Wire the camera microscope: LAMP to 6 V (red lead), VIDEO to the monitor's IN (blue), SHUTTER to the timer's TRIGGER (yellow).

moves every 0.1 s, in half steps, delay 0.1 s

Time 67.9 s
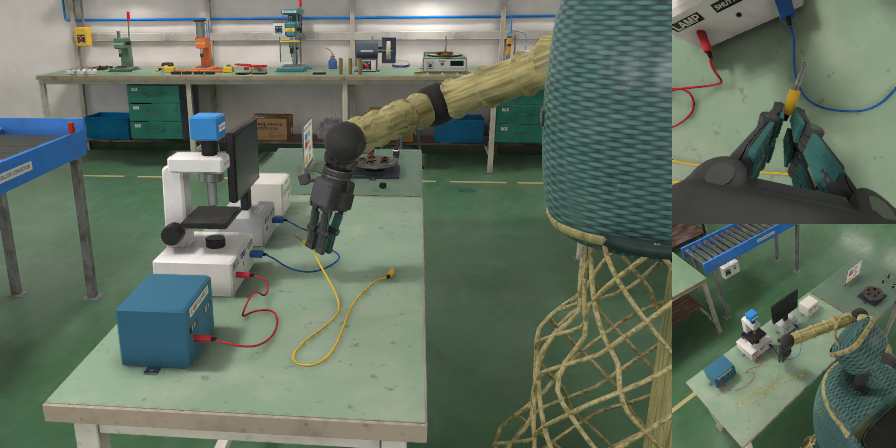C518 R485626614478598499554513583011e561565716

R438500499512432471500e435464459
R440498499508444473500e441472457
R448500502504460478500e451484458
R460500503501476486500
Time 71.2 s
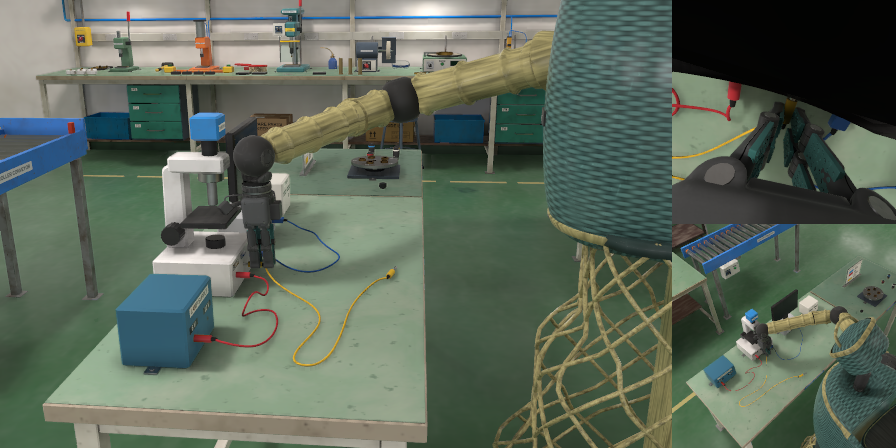C518 R456634612503600500511500599011e539561696

hold
R486500501501500508500
R498500500500500506510e508506507
R500500500500500504500
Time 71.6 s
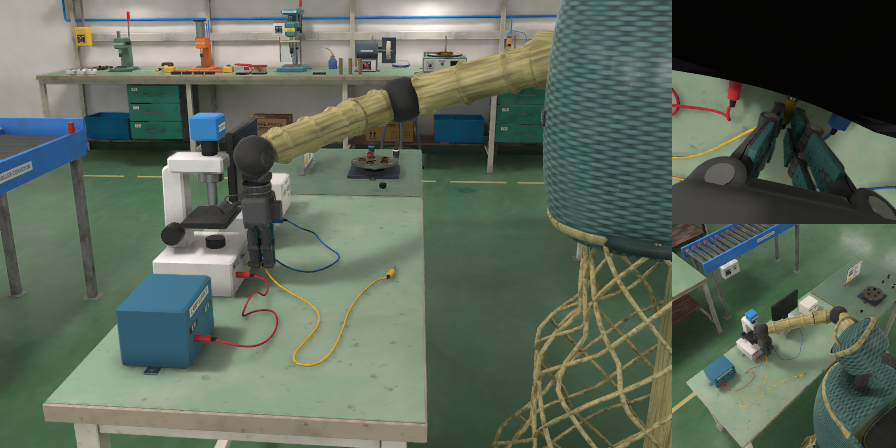C518 R456634612502600500511500599016e540561696

hold
hold
R504498500
R516500499500500502500
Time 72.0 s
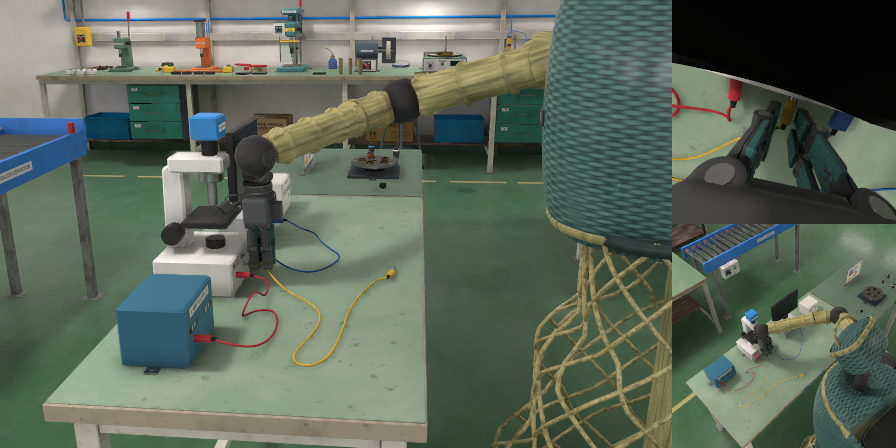C518 R457634612501600500511500599022e540561697

R530502498
R533502494500498502500
R522502496
R512502497
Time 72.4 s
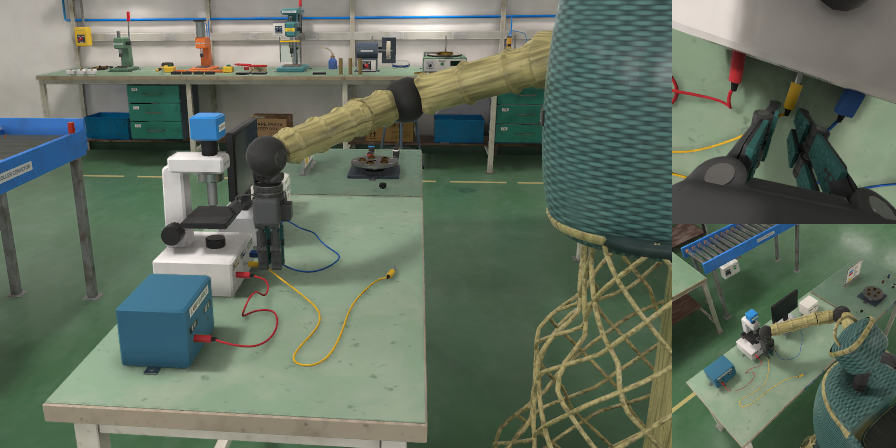C518 R462634612499600500510500599022e543561700

Re502510498
hold
R500502500500500500478
R500500498
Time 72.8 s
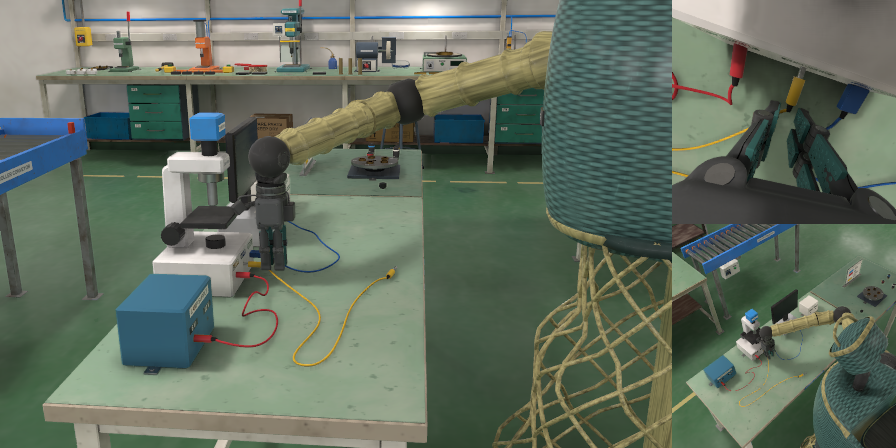C518 R463634612500600500510500599020e543562700

hold
hold
hold
hold
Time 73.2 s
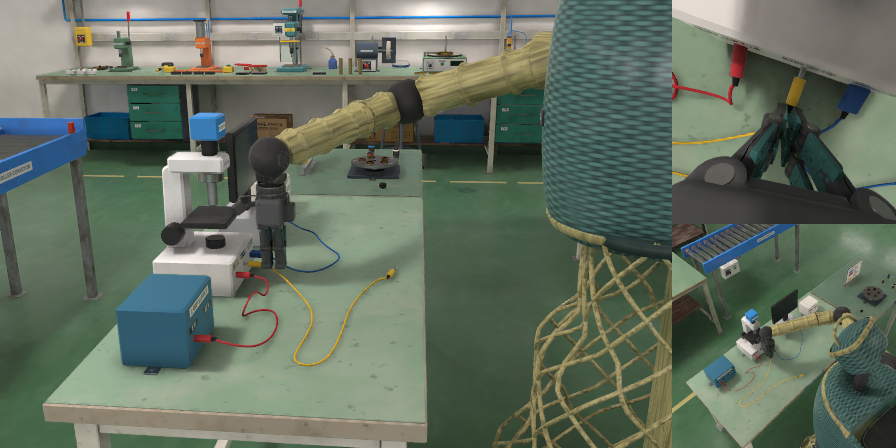C518 R463635612500600500510500599005e543562700

R492500501
R484500503502500502500
R476500502502500504500
R468500504
R462498505
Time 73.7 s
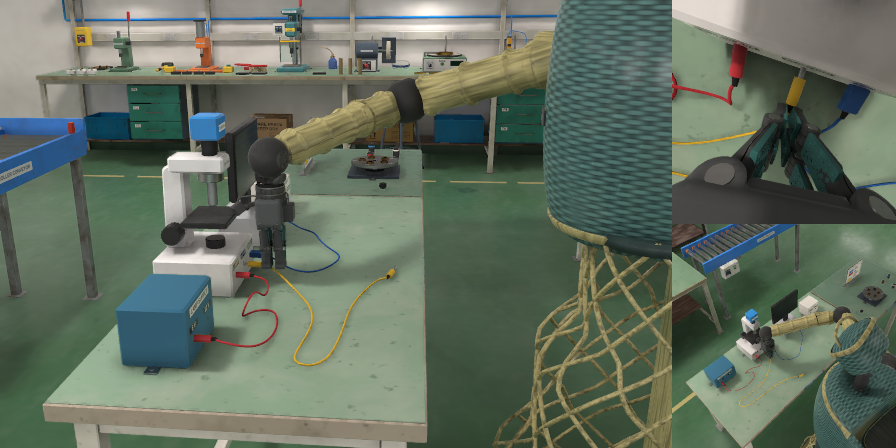C518 R462635612501600500511500599005e542562699

R455498507
R457500507
R470498504
R471498506
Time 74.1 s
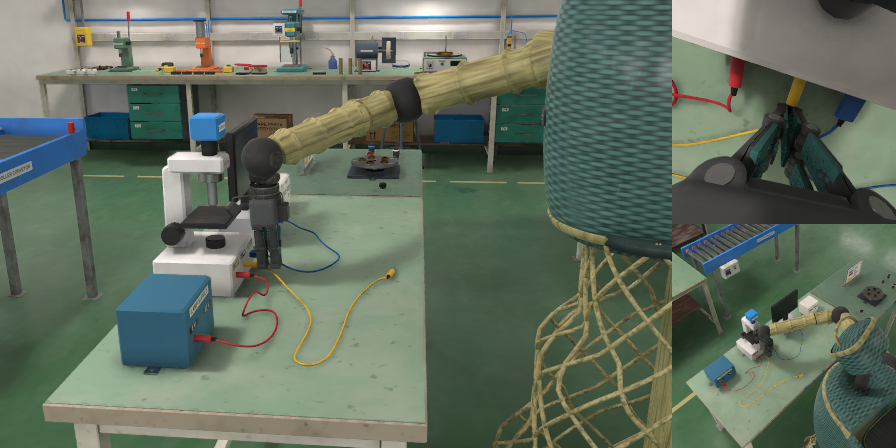C518 R460635612502600500511500599005e541561698

hold
R474498504
R472500504
R468500504e498504496
R464500505
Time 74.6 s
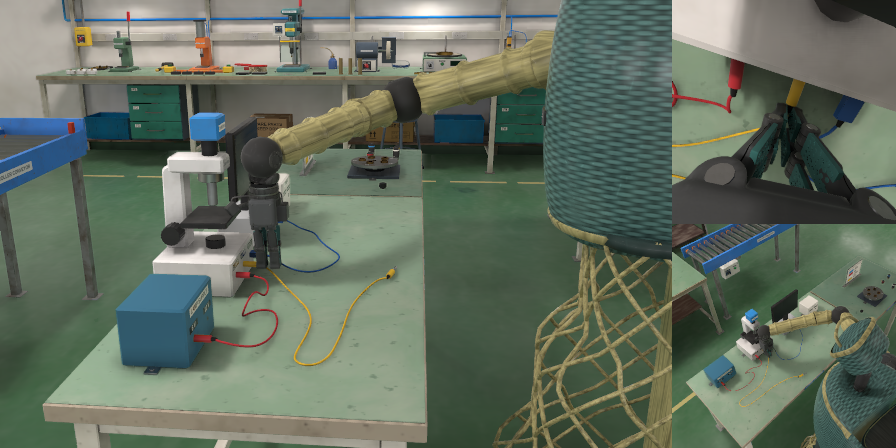C518 R460635612502600500511499599005e541561697

hold
hold
R464500505
hold
R462500505
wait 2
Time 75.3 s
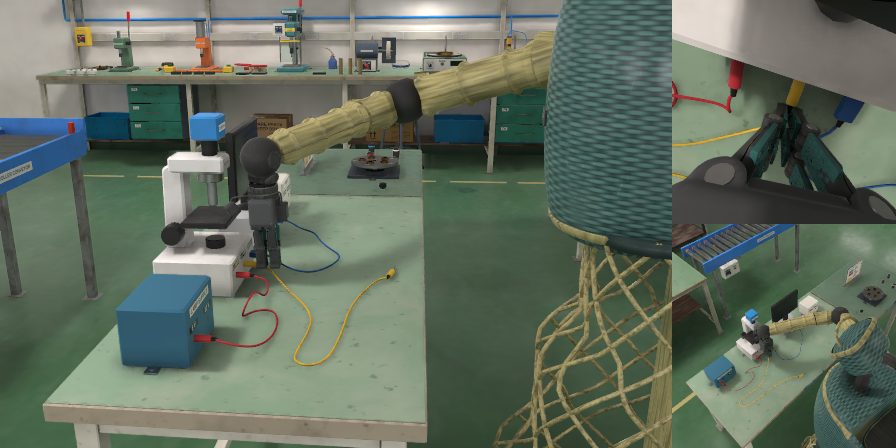C518 R460635612503600500510499599005e541562697

R482500503
R498500502500500506500
R500500500
R500498500
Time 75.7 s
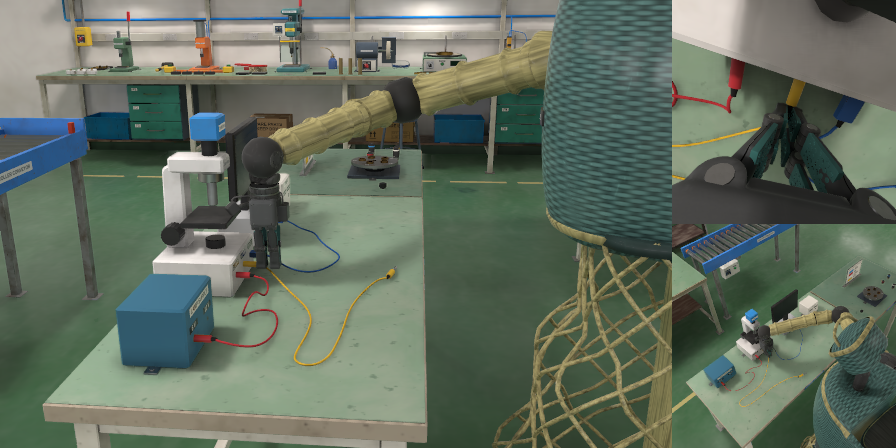C518 R460635612501600500510500599005e541561698

hold
R500498500
R500498502500500502530
Re504506502
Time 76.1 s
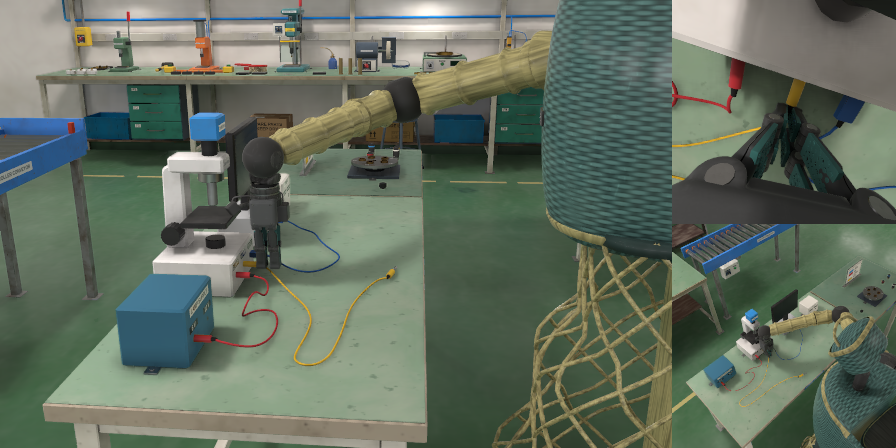C518 R460635612500600500510500599008e542561699

R498498500
R500496498
R506488496
R518476497500504502500
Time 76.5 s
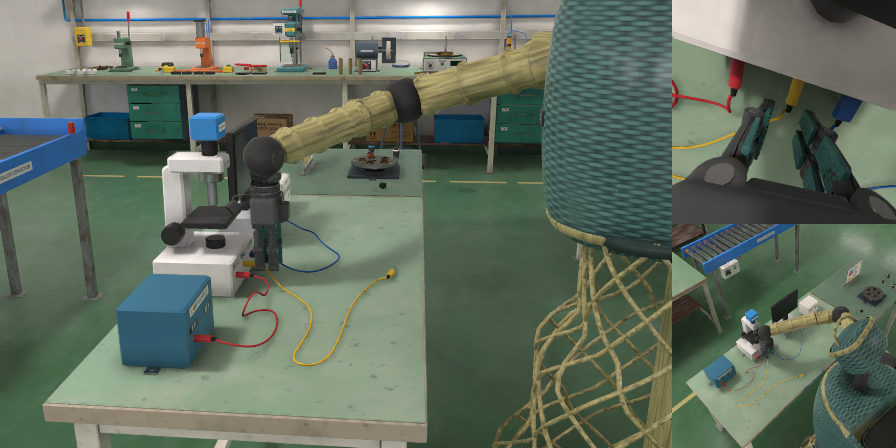C518 R460633612500600500510500599036e542561699

R530466498500510506500e518490525
R546464497499522516500e535498541
R564468497496538524500e552506554
R581478496490552529500e568520559
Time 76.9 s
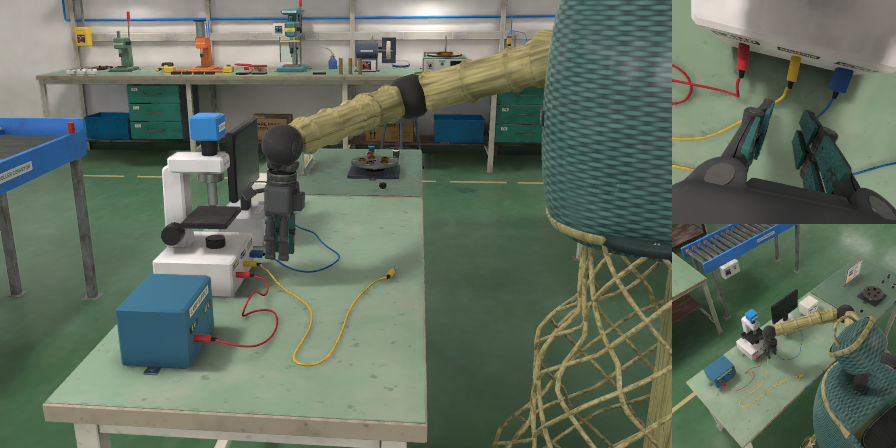C518 R470626612488599500527503596036e549560708

R592488497486564529500e576532558
R598498497482570521500e573542546
R598502497481570511500e568546535
R600504498480572500500e558544524
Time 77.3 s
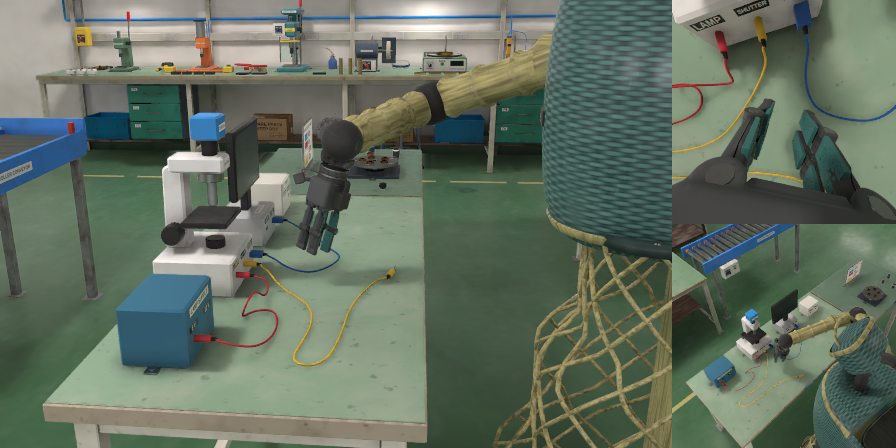C518 R491624611471596498568522570036e565568718

R600502498481572493500e553540520
R602502498483572487500e545540511
R600504500483572483500e544538507
R594506497485570483500e542538507
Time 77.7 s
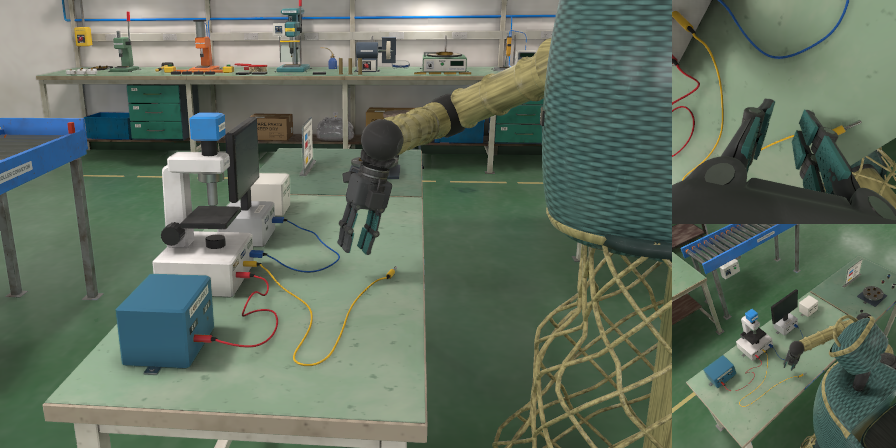C518 R513625611478597498595522521036e576577721

R589508497489564487500e540538503
R570514499493552491500e536534503
R550516500494538496500e534532501
R528516498496522498500e526530496
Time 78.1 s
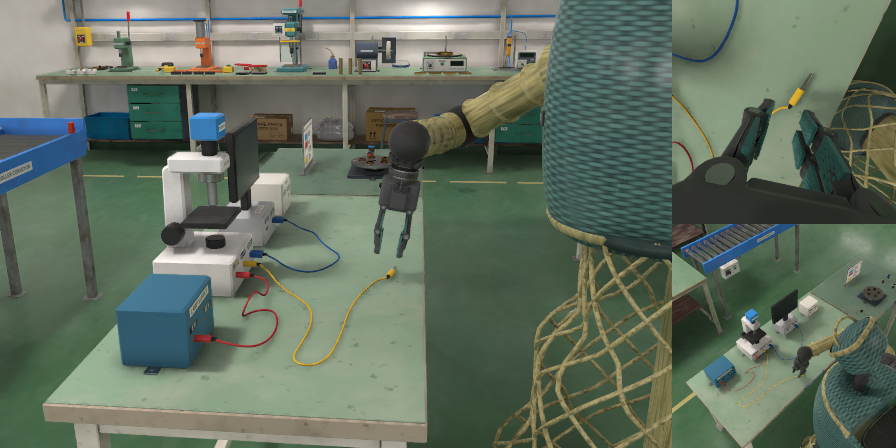C518 R528627611483599499597516481036e584584722

R514514499e521526494
R504512498e510518495
hold
hold
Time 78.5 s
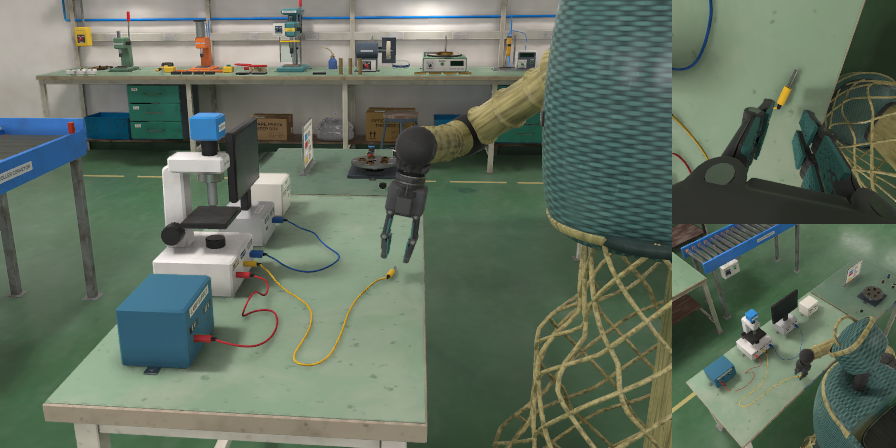C518 R530630611483599499596516478036e587588721

hold
hold
R496506500500504498500
R492514501498508494500e507518490
R488524503495512488500e517538481
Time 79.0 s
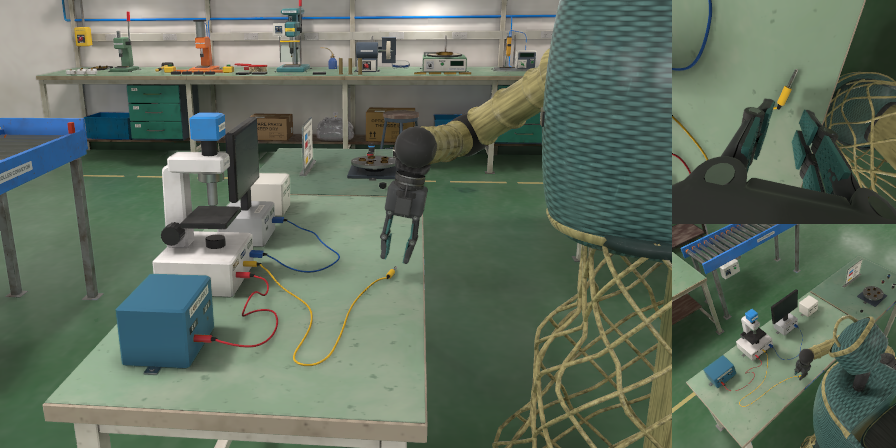C518 R530630611485599499596515476036e587589720

R484534503493516483500e522552474
R484540505495516484500e520552471
R486538503497514488500e518542475
R492528501498510494500e511526485
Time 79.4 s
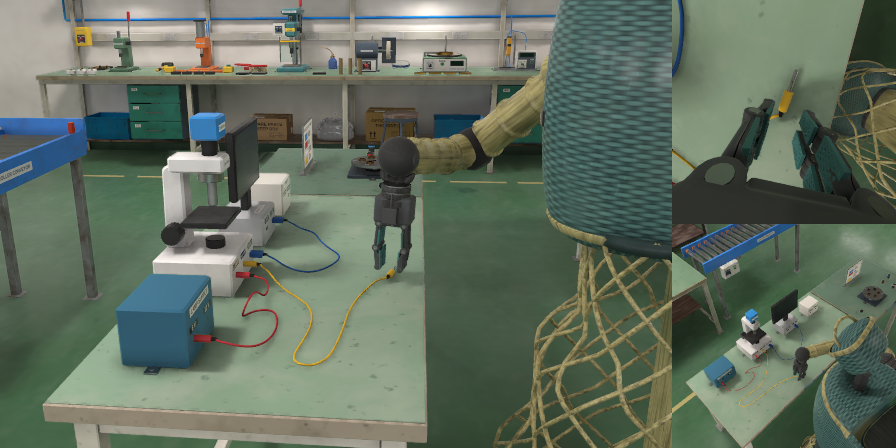C518 R526638612496600496594502465036e592600715

R496518500500504498500e506512494
R498510500
R500506500500500500500
R500504498
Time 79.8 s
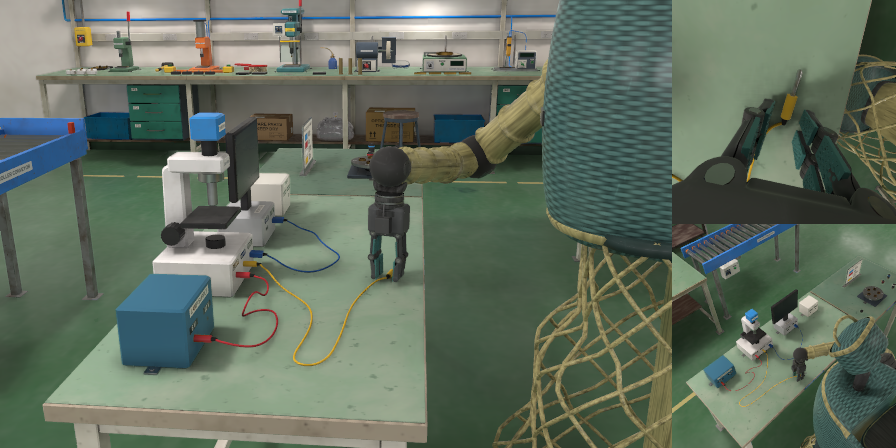C518 R525642612498600495593500462036e593601714

hold
hold
R500500500500500500464
hold
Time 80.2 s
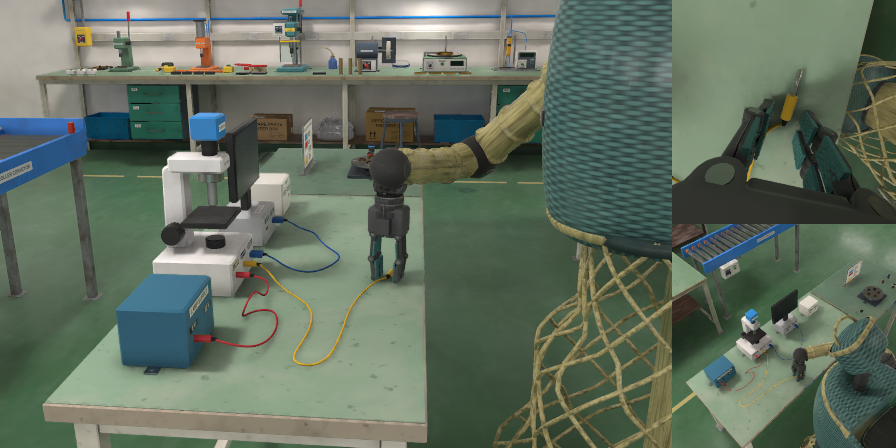C518 R525642612498600495592500462036e593601714

hold
hold
hold
hold
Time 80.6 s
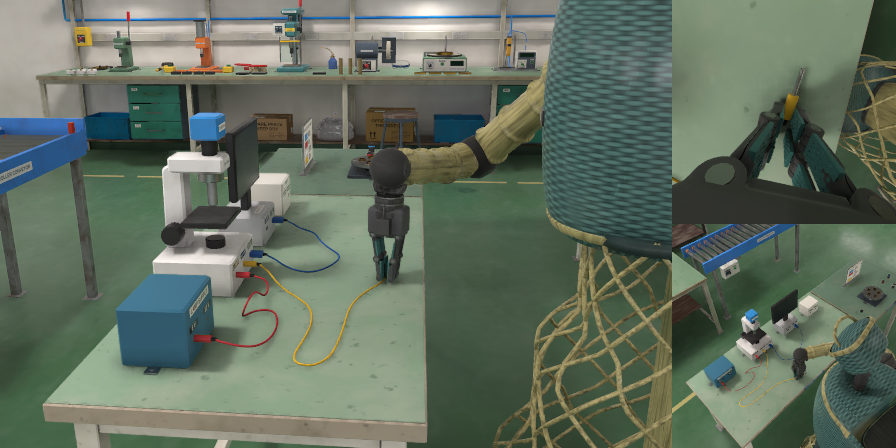C518 R525642612498600495592500462011e593601714

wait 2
R500490500
R500478500e496498500
R498460506500498502500e494492504
R497446514502494502500e491478513
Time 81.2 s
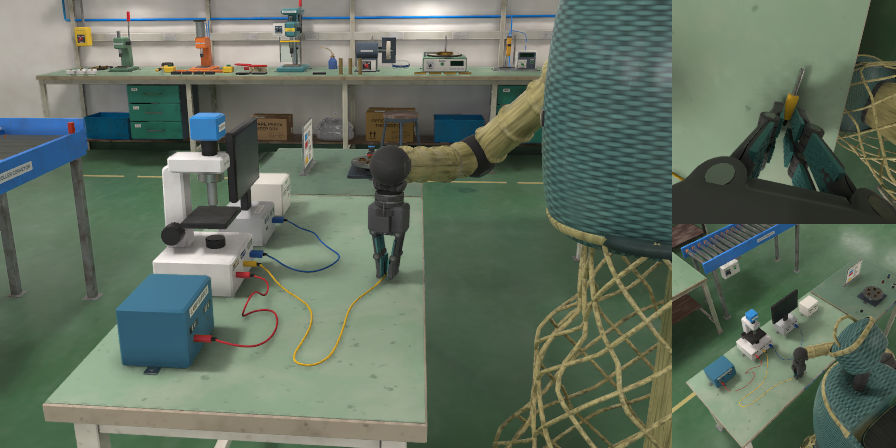C518 R525639612498600495593500462011e592601714

R489442535504486506500e498460530
R484448559505478510500e515448545
R477464587509470517500e538438561
R472480606512462521500e557430568
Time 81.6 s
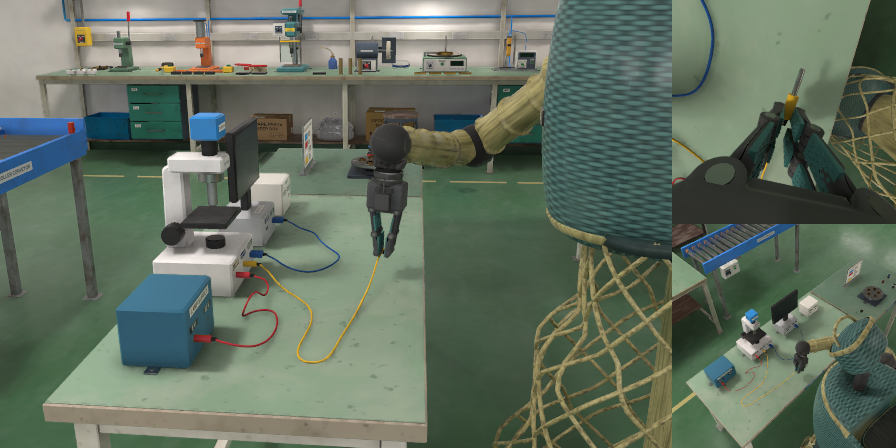C518 R523627622492600498596507474011e595590724

R469492616516458521500e567428567
R467498618519458519500e568428559
R469500618521458514500e564432551
R469500618521458510500e559436543
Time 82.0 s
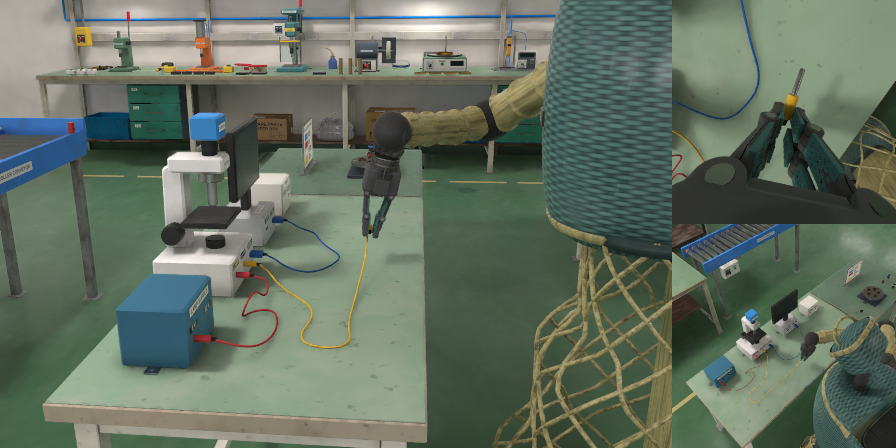C518 R516626647477597505597523507011e609574736

R469498620520458505500e552440534
R469498618520460502500e544444529
R471498618522460500500e540448525
R469498618522460498500e535454521
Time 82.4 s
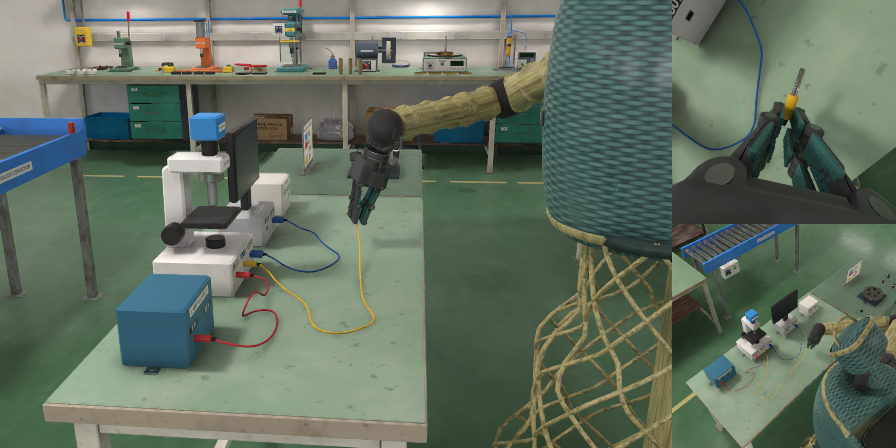C518 R509626674471595512589522540011e619562743

R469500618522460498500e533462517
R469498620522458498500e527466512
R471498620522460496500e521470510
R471498618523460494500e516476507
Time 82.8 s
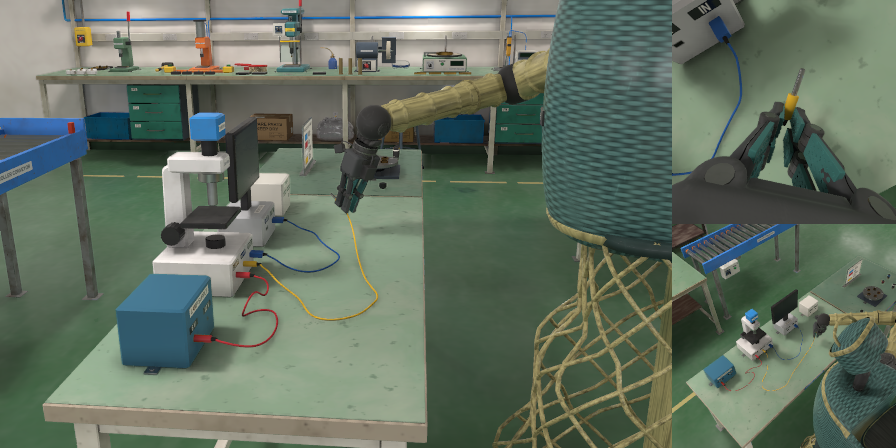C518 R502626700469593518572511568011e626554746

R469500616521460490500
R469500616515460485500
R471498618506458476500e482488501
R471498616499458466500e460500495
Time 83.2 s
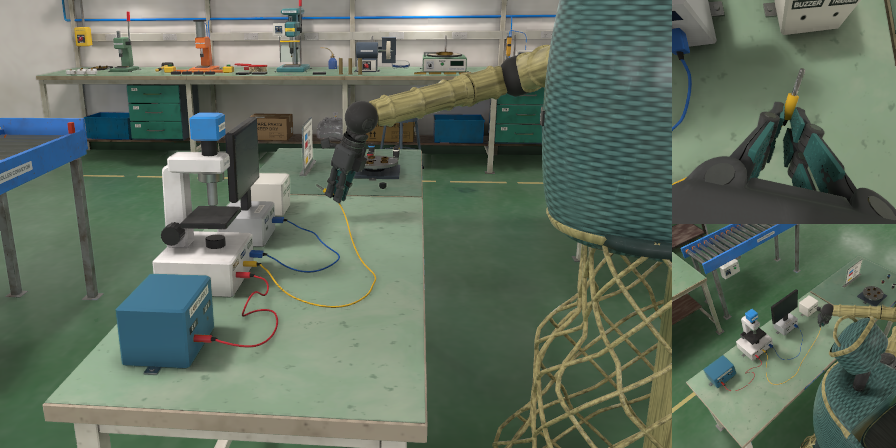C518 R496626726472594520549495587011e625550747

R468500610489460461500e433508489
R462500599483464459500e411512481
R462498579483470465500e406516475
R462496557486478475500
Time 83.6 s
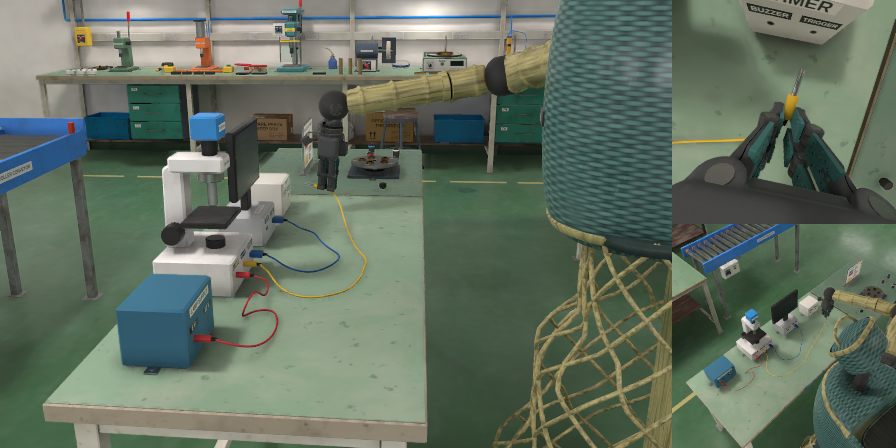C518 R488626750496600505520496598011e608553743

R468496532493486485500
R475496512498494494500
R484498501
R490500499
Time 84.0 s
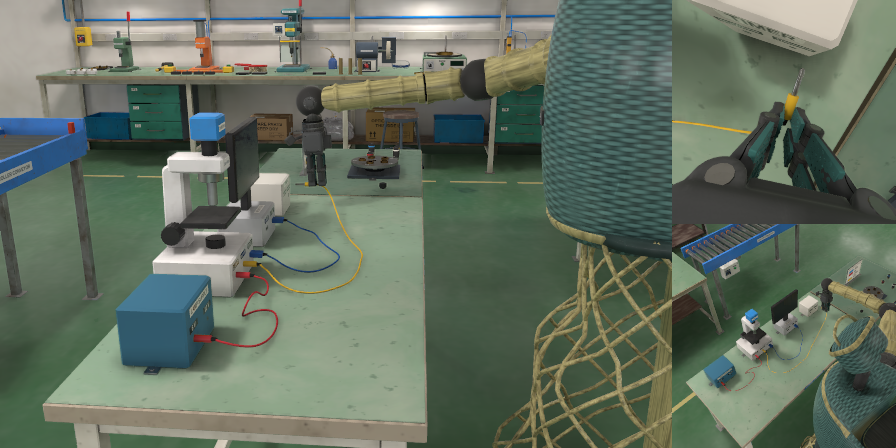C518 R482625757506600499512500599011e597553740

hold
R498498498
hold
hold
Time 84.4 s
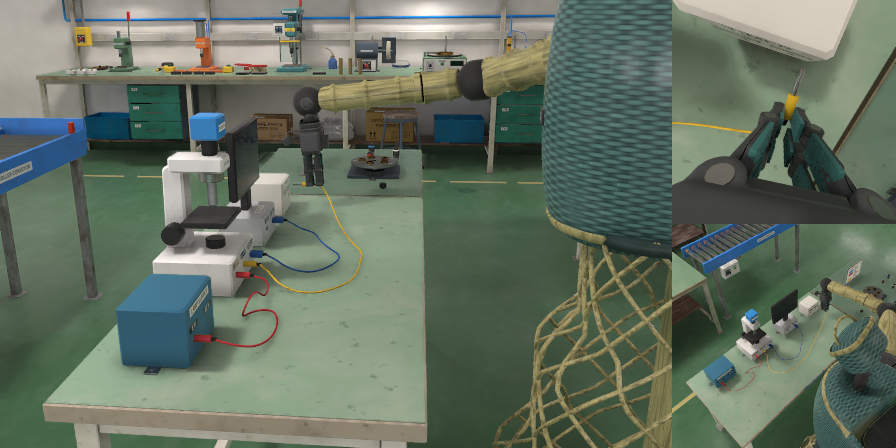C518 R481626757506600500512500599011e596553740

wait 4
R500498496
hold
hold
hold
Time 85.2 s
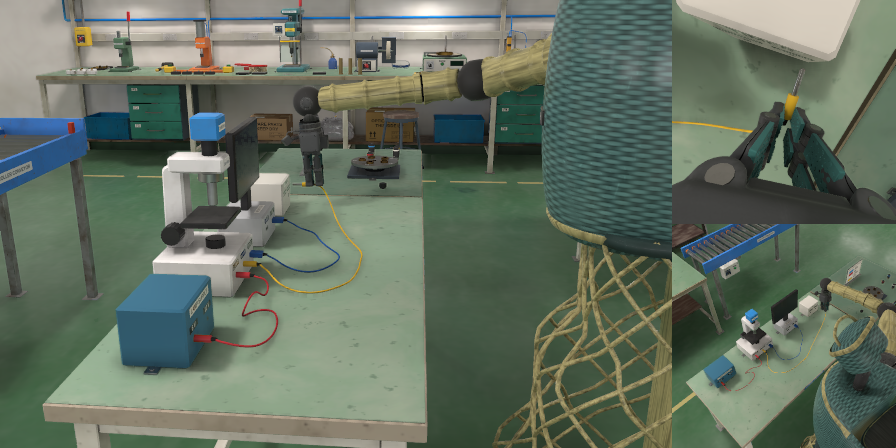C518 R481626756505600500512500599011e596553740

R498506496
R497514492
R495518490
R495518492
R495516492
